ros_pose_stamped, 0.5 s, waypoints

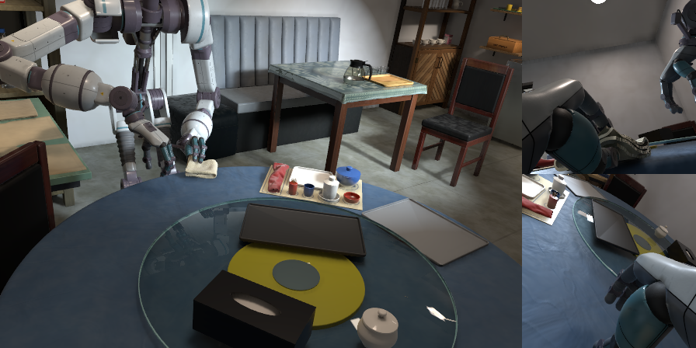R 672 -162 111, 4 3 -100, 87 49 5, 58, tips 21 19 154, 30 97 155, 5 97 155. L 498 50 28, 88 -31 -35, -42 -21 -88, 8, tips 22 -45 152, 29 -73 153, 6 -74 153. Base. Camera 2048 -608 794, -76 48 -43, 49 86 9
right_pose: {position: {x: 0.6717, y: -0.1623, z: 0.1109}, orientation: {x: 0.504, y: 0.864, z: 0.022, w: 0.012}}
right_gripper: {position: 0.0581}
right_thumb: {thumb_x: 0.0211, thumb_y: 0.0187, thumb_z: 0.1536}
right_index: {index_x: 0.0299, index_y: 0.0972, index_z: 0.1545}
right_middle: {middle_x: 0.0055, middle_y: 0.0973, middle_z: 0.1545}
left_pose: {position: {x: 0.4982, y: 0.0499, z: 0.0275}, orientation: {x: -0.580, y: 0.581, z: -0.516, w: 0.245}}
left_gripper: {position: 0.0080}
left_thumb: {thumb_x: 0.0219, thumb_y: -0.0449, thumb_z: 0.1518}
left_index: {index_x: 0.0292, index_y: -0.0729, index_z: 0.1532}
left_middle: {middle_x: 0.0056, middle_y: -0.0738, middle_z: 0.1534}
base: {forward: 0.0000, left: 0.0000, turn_left: 0.000}

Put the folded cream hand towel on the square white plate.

right_pose: {position: {x: 0.6718, y: -0.1622, z: 0.1103}, orientation: {x: 0.503, y: 0.864, z: 0.022, w: 0.012}}
right_gripper: {position: 0.0586}
right_thumb: {thumb_x: 0.0212, thumb_y: 0.0190, thumb_z: 0.1536}
right_index: {index_x: 0.0299, index_y: 0.0974, index_z: 0.1545}
left_pose: {position: {x: 0.4990, y: 0.0494, z: 0.0328}, orientation: {x: -0.581, y: 0.587, z: -0.510, w: 0.240}}
left_gripper: {position: 0.0000}
left_thumb: {thumb_x: 0.0230, thumb_y: -0.0539, thumb_z: 0.1491}
left_index: {index_x: 0.0290, index_y: -0.0669, index_z: 0.1512}
left_middle: {middle_x: 0.0057, middle_y: -0.0717, middle_z: 0.1527}
base: {forward: 0.0001, left: 0.0002, turn_left: 0.000}
